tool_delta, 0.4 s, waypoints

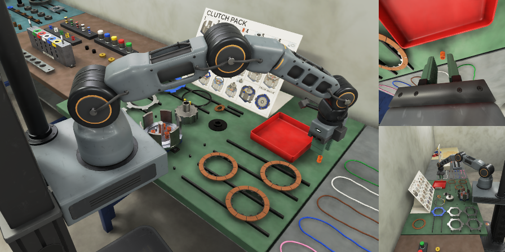R 384 647 716, 0 100 0, 79 0 61, 24. Base. Camera 703, 0 62 78, 100 1 0

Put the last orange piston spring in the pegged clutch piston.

R499502531500500500500 B500500500
